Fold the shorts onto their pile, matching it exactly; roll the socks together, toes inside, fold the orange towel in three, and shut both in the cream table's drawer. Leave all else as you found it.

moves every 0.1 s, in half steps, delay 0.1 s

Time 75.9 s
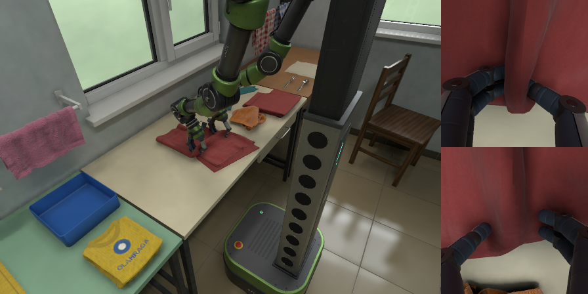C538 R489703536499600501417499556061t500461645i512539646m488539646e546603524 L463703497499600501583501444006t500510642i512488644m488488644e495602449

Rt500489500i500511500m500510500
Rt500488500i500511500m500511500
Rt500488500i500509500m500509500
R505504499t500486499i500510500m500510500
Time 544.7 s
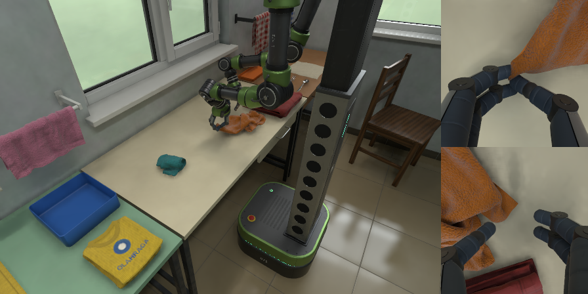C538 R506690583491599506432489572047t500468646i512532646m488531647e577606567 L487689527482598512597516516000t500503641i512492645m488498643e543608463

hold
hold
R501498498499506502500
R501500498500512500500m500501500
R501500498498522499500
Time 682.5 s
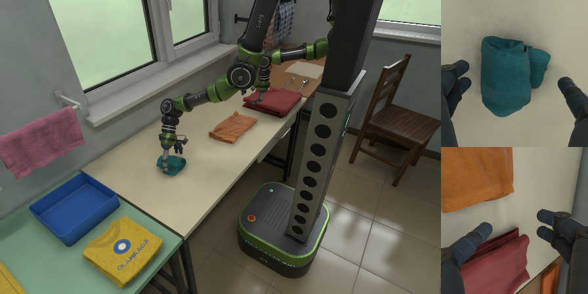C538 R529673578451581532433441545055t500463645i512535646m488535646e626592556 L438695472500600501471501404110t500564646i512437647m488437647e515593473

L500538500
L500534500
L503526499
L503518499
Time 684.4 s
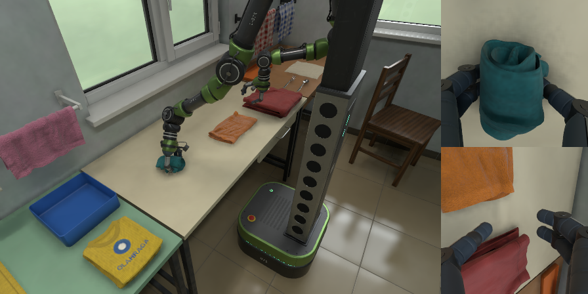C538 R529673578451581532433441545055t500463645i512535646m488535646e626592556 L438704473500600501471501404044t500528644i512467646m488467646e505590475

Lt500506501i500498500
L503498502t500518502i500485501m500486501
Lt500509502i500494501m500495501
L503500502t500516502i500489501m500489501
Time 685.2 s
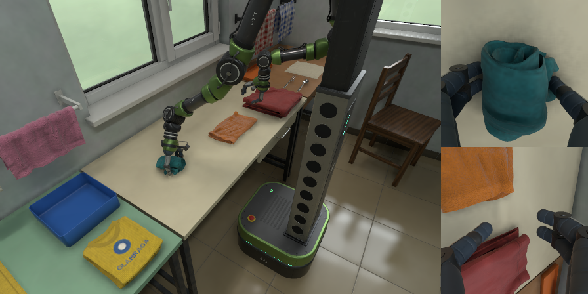C538 R529673578451581532433441545055t500463645i512535646m488535646e626592556 L438704474500600501471501404080t500553645i512455646m488456646e505590476

Lt500497500i500502500m500502500
L502500501t500490500i500505500m500505500
Lt500485500i500508500m500508500
Lt500485500i500508500m500508500
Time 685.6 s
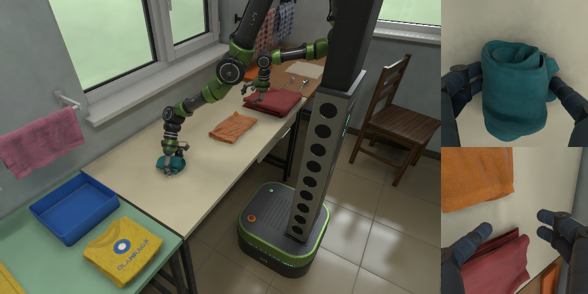C538 R529673578451581532433441545055t500463645i512535646m488535646e626592556 L438704474500600501471501404075t500549645i512457646m488457646e505590476

Li500508500m500508500
Lt500495500i500505500m500505500
Lt500501500i500499500m500499500
Lt500505500i500493500m500493500
Lt500506500i500492500m500492500
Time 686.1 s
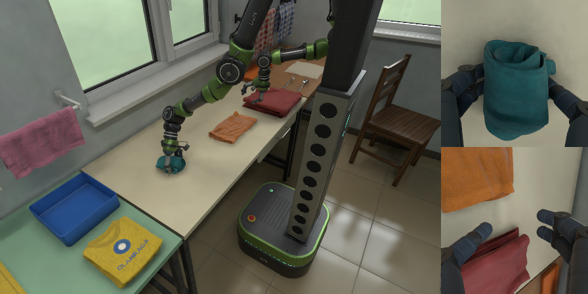C538 R529673578451581532433441545055t500463645i512535646m488535646e626592556 L438704474500600501471501404058t500539645i512464647m488464646e505590476

Lt500507500i500492500m500492500
Li500494500m500493500
Lt500504501i500495500
Lt500503501
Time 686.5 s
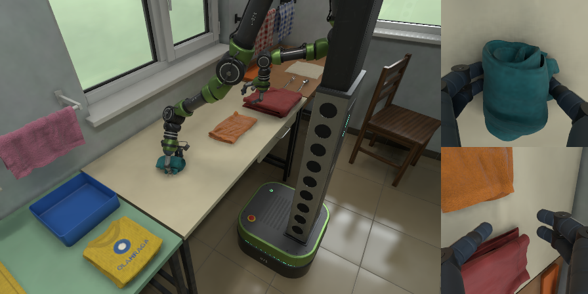C538 R529673578451581532433441545055t500463645i512535646m488535646e626592556 L438704474500600501471501404072t500545645i512456646m488456646e505590476

Lt500497500i500502500m500503500
L503502499503500499500t500490499i500509500m500509500
Lt500482498i500515499m500514499
Lt500478496i500517498m500516498
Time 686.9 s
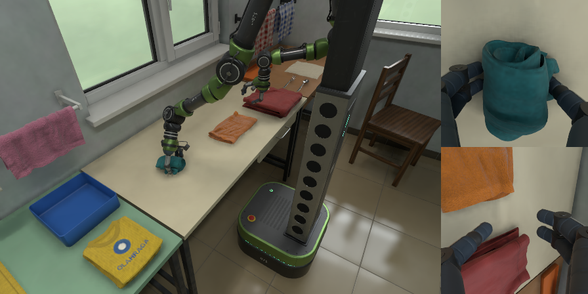C538 R529673578451581532433441545055t500463645i512535646m488535646e626592556 L438704474500600501471501404069t500543645i512457647m488457646e505590476

Lt500505501i500497500m500497500
L502500501t500514502
Lt500519502i500488501m500489501
Lt500515501i500495500m500495500
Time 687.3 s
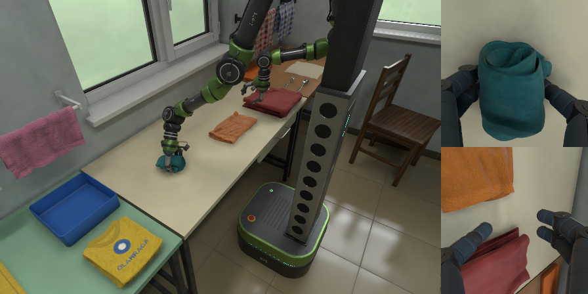C538 R529673578451581532433441545055t500463645i512535646m488535646e626592556 L438704474500600502471502404059t500537645i512461646m488461646e505590476

Lt500508500i500501500m500501500
Lt500505501
Lt500502500
Lt500500501
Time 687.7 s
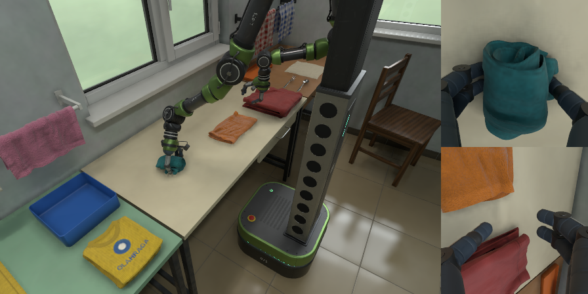C538 R529673578451581532433441545055t500463645i512535646m488535646e626592556 L438704475500600501471501404068t500545646i512460646m488460646e505590476

L503502499
Lt500499501
Lt500498500
Lt500497500
Lt500496500
Lt500495500
Lt500495500
Lt500494500
Lt500494500
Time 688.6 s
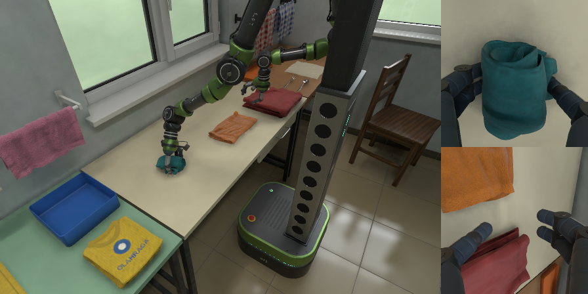C538 R529673578451581532433441545055t500463645i512535646m488535646e626592556 L438704474500600501471501404064t500542646i512461646m488461646e506590476

Lt500494500
Lt500499500
Lt500494499i500505500m500505500
Lt500488498i500510499m500510499
Lt500480497i500515498m500515498
Lt500500501i500498500m500499500
Lt500507502i500494501m500494501
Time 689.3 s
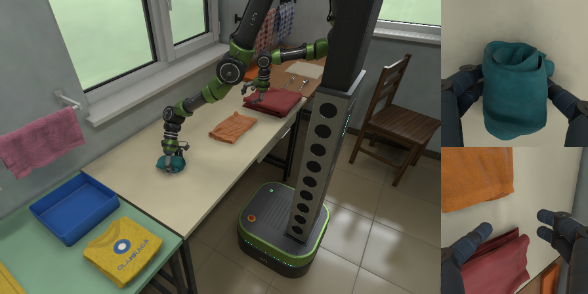C538 R529673578451581532433441545055t500463645i512535646m488535646e626592556 L438704474500600501471501404046t500532644i512469646m488469646e505590476

Lt500512502
Lt500511501
Lt500509501
hold
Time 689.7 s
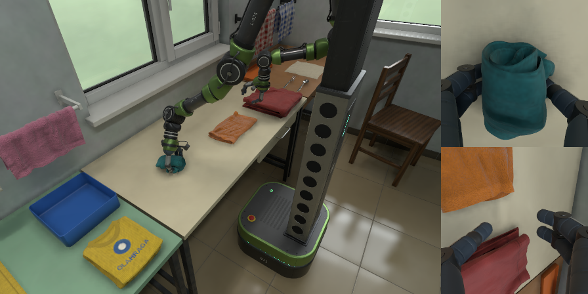C538 R530673578451581532433441545055t500463645i512535646m488535646e626592556 L438704475500600501471502404056t500536645i512464647m488463647e506590476

Lt500503500
Lt500496500i500503500m500503500
Lt500489498i500507499m500507499
L503502499t500484497i500512498m500512498
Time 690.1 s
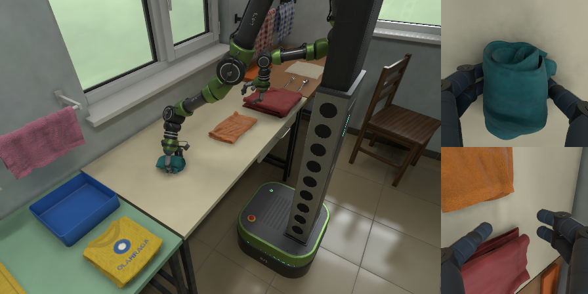C538 R529673578451581532433441545055t500463645i512535646m488535646e626592556 L438704475500600501471501404057t500538645i512464647m488464647e506590476

hold
Lt500503502i500498501m500499501
Lt500509503m500495502
Lt500511503m500494501
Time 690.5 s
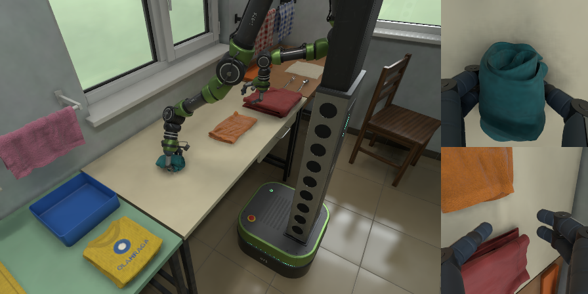C538 R529673578451581532433441545055t500463645i512535646m488535646e626592556 L438704475500600502471502404042t500529645i512470646m488470646e506590476

Lt500510502
Lm500499500
Lt500507501
hold
hold
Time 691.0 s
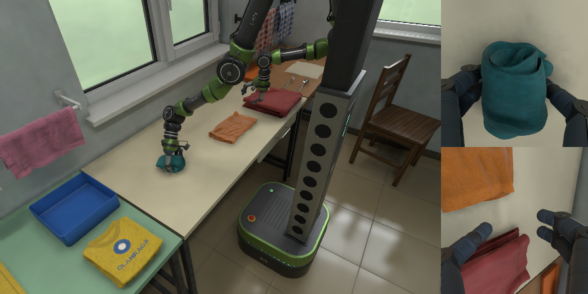C538 R529673578451581532433441545055t500463645i512535646m488535646e626592556 L438704475500600501471501404050t500534646i512468647m488467647e506590476

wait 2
Lt500502500i500501500
Lt500496499i500503499m500503499
Lt500491498i500507499m500507499
L503502499t500486497i500510498m500510498
hold
Lt500493499m500506499
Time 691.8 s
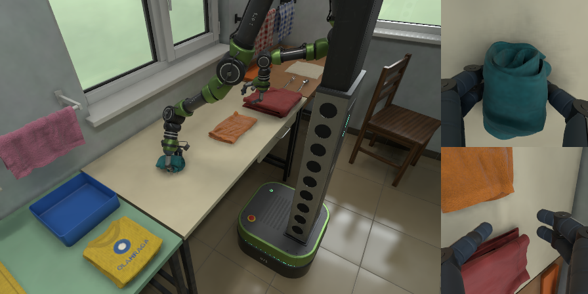C538 R529673578451581532433441545055t500463645i512535646m488535646e626592556 L438704475500600501471502404038t500528644i512473646m488472646e506590476

Lt500507503i500495502m500496502
Lt500508503i500495502m500496502
Lt500508503i500495502m500496502
Lt500507502i500499500m500499500
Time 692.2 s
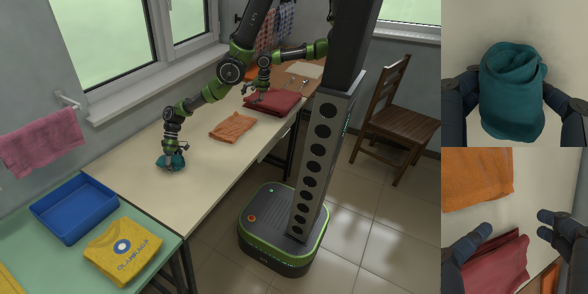C538 R529673578451581532433441545055t500463645i512535646m488535646e626592556 L438704475500600502471502404037t500526645i512472647m488472647e506590476

Lt500503501i500501500m500501500
Lt500497499i500504499m500504499
L503502499t500492498i500507498m500507498
Lt500486496i500511497m500512497
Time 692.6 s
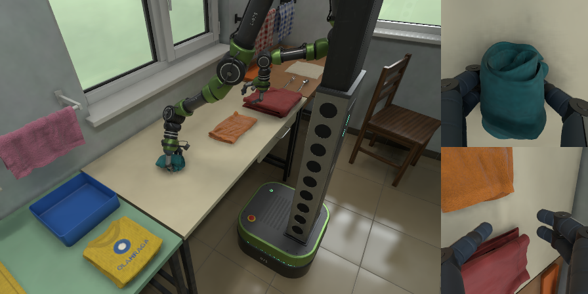C538 R529673578451581532433441545055t500463645i512535646m488535646e626592556 L438704475500600502471502404036t500527645i512474647m488474647e506590476

Lt500481493i500515496m500515496
Lt500485495
Lt500507503i500497502m500498502
Lt500510505m500495503
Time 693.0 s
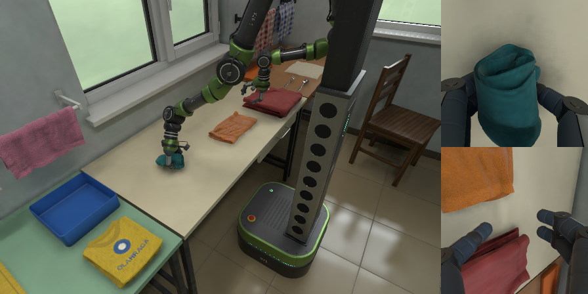C538 R529673578451581532433441545055t500463645i512535646m488535646e626592556 L438704475501600502471502404012t500513641i512484644m488484644e506590476

Lt500510505i500494503m500494503
Lt500507503
Lt500506502i500499500m500499500
Li500501499m500501499
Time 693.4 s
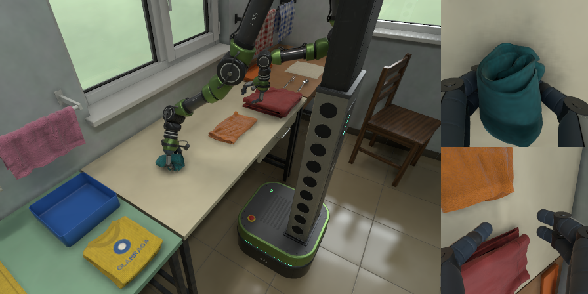C538 R530673578451581532433441545055t500463645i512535646m488535646e626592556 L438704475500600502471502404027t500522646i512478647m488477647e506590476

Lt500505501
Lt500505501i500501500
hold
hold
hold
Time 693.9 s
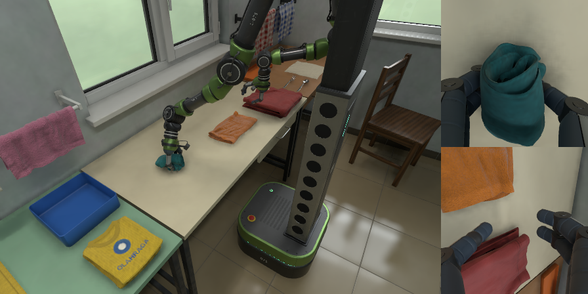C538 R529673578451581532433441545055t500463645i512535646m488535646e626592556 L438704475500600502471502404027t500523646i512479646m488479647e506590476

hold
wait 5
L503498499
L503492499t500503501
L501482498t500502500
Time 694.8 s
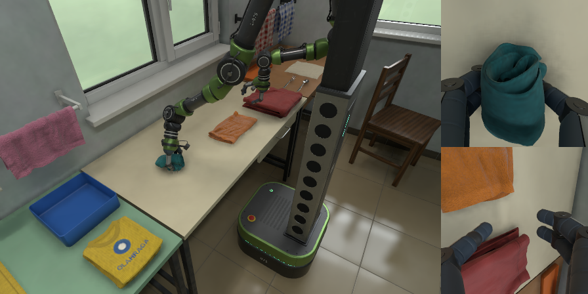C538 R529673578451581532433441545055t500463645i512535646m488535646e626592556 L438703475501600502471502404030t500525647i512479647m488479647e507591476

L501474498t500499499
L503468499t500497499
L504464500
L504462500
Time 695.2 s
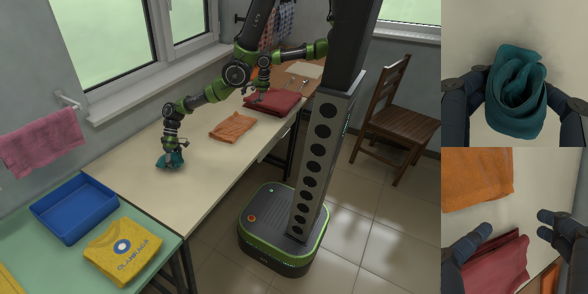C538 R529673578451581532433441545055t500463645i512535646m488535646e626592556 L438698475500600502471502404028t500524646i512479647m488479647e512592474

L504464500t500498500
L506464501
L506464501
L509466501
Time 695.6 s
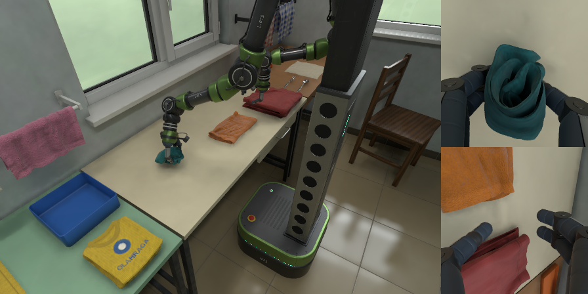C538 R529673578451581532433441545055t500463645i512535646m488535646e626592556 L439692475501600502471502404027t500522646i512479647m488479647e517594473

L509470501
L509476501
L506482501
L504488500
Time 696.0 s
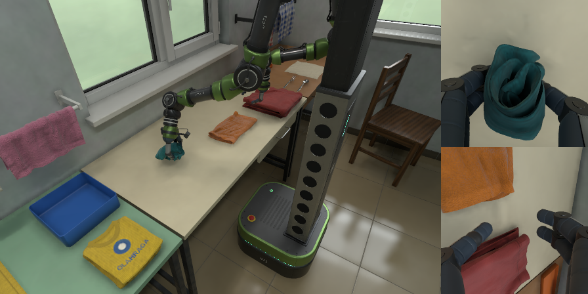C538 R529673578451581532433441545055t500463645i512535646m488535646e626592556 L440688475501600502471502404027t500522646i512479647m488479647e521595472

hold
hold
hold
Lt500500499
hold
hold
hold
Lt500499500
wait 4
Lt500500501
hold
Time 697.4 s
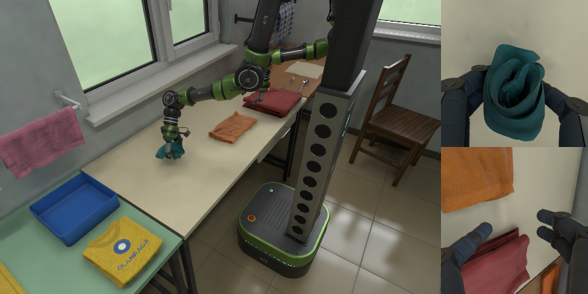C538 R529673578451581532433441545055t500463645i512535646m488535646e626592556 L441687475501600502471502404026t500522645i512479647m488479647e521595472

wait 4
Lt500500499
hold
hold
hold
L507490504504500505500
L514480508506500510500
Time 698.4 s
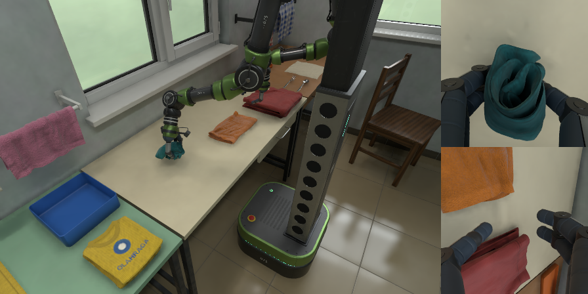C538 R529673578451581532433441545055t500463645i512535646m488535646e626592556 L440687476500600502471502404027t500523645i512479647m488479647e521595472

L525468512509500517500t500497499i500503499m500503499
L533456519511500520500t500498500i500502500m500502500
L543450525514500524500t500496499i500503499m500503499
L548448530516500528500t500492497i500506498m500507498
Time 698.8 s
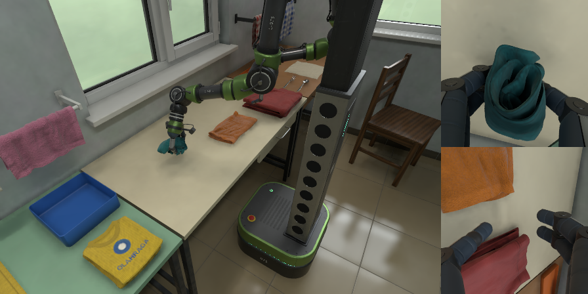C538 R529673578451581532433441545055t500463645i512535646m488535646e626592556 L446679479488599509471505404024t500521645i512481646m488480646e536596468

L550454533514500524500t500499500i500501500m500501500
L549460535511500518500t500496499i500504499m500504499
L550464538507500511500t500503502i500497501m500498501
L552466539507500508500t500503502
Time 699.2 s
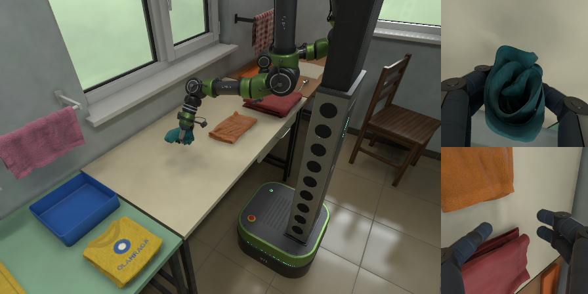C538 R530673578451581532433441545055t500463645i512535646m488535646e626592556 L453672485477596515470508405018t500518644i512483646m488482646e548595464

L553466540505500507500i500497501m500498501
L553468540505500507500t500502501
L554470543
L556472544504502505500
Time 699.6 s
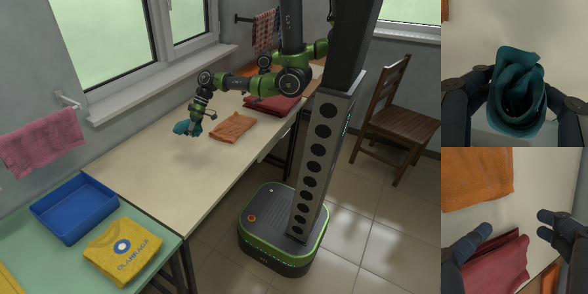C538 R529673578451581532433441545055t500463645i512535646m488535646e626592556 L462666492472594518470509405024t500522646i512480646m488480647e556594458

L556474546506502506500
L557476549506500506500t500499500
L559480550506500506500t500499499
L559482550504500505500t500498499
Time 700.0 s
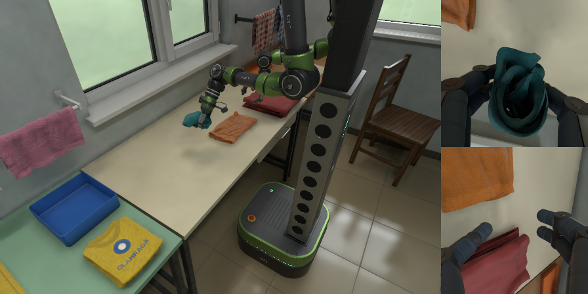C538 R529673578451581532433441545055t500463645i512535646m488535646e626592556 L473662501468593520469510405025t500522646i512480647m488480647e558592450

L558488547504500505500
L553490544504500505500
L543494538
L531496530
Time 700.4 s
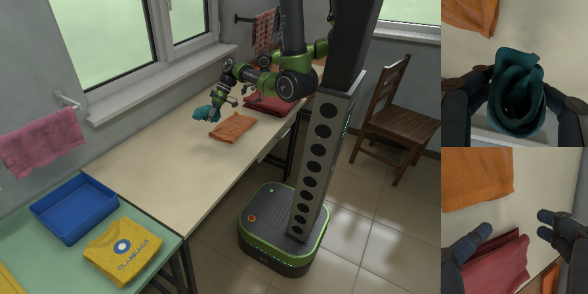C538 R529673578451581532433441545055t500463645i512535646m488535646e626592556 L484659510465591523469511406023t500521646i512480647m488480647e553591442

L518498517
Lm500501500
hold
L501500498502502501500
hold
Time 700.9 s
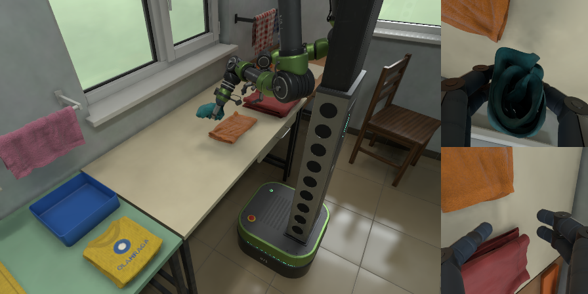C538 R529673578451581532433441545055t500463645i512535646m488535646e626592556 L486659513465591523469512406023t500521645i512480647m488480647e551591442

hold
hold
hold
Lm500501499
hold
hold
L502498501
hold
Lt500499500
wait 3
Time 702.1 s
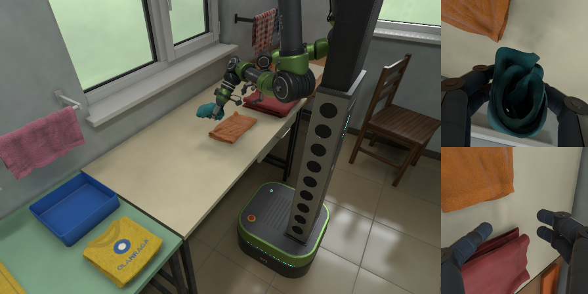C538 R529673578451581532433441545055t500463645i512535646m488535646e626592556 L486659513465590524468512406023t500520646i512480647m488481646e552591441

hold
B499500500
B498499500
L501500498m500500501 B497499500
B496499500
B495498500
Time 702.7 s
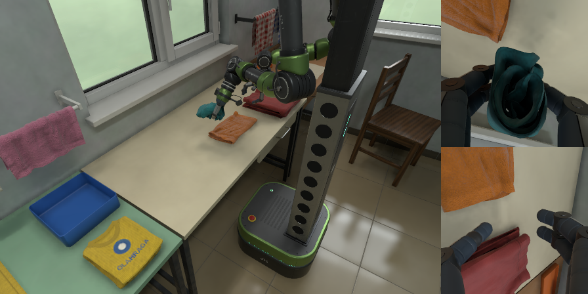C538 R530673578451581532433441545055t500463645i512535646m488535646e627592556 L486659512465590524468512406023t500520646i512480647m488481646e552591441

Lm500501500 B495498500
Lt500500499 B494498500
B493498500
B492497500
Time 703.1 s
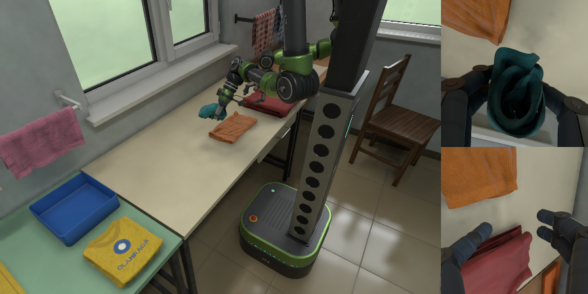C538 R533673577451581532433441545055t500463645i512535646m488535646e629592555 L489659512465590524468512406023t500520645i512480647m488480647e555591441

B492497500
B491497500
Lt500499500 B491497500
B490496500
